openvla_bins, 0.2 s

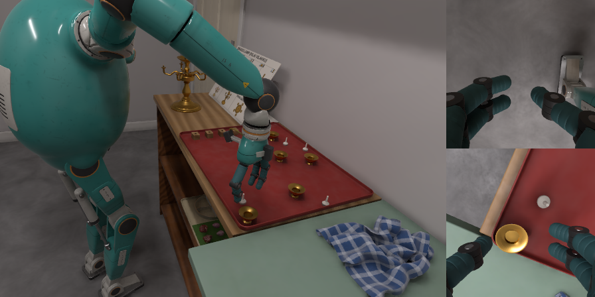R 58 98 687, -8 87 50, 61 -35 71, 58, tips 0 -38 146, 12 37 147, -12 37 147. L -673 120 1527, -8 87 48, 70 39 -60, 20, tips 0 19 146, 12 -18 147, -12 -18 147. Base. Camera 1314, 8 -88 -48

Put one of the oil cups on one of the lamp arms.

133 138 117 125 136 132 121 128 128 128 128 128 128 128 128 128 128 128 128 128 128 128 41 128 128 128 128 128 128 128 128 128 128 128 128
